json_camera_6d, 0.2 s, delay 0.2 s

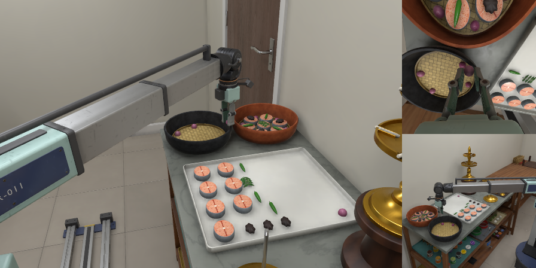R 100 -53 1213, 4 88 48, 53 39 -75, 22. Base. Camera 647, -3 -87 -48
{"arm": {"position": [0.100, -0.053, 1.213], "rotation": [0.844, -0.282, 0.456, 0.535, 0.385, -0.752], "gripper": 0.022}, "base": [0.000, 0.000, 0.000]}

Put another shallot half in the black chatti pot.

{"arm": {"position": [0.053, -0.087, 1.288], "rotation": [0.844, -0.283, 0.456, 0.536, 0.388, -0.750], "gripper": 0.019}, "base": [0.000, 0.000, 0.000]}
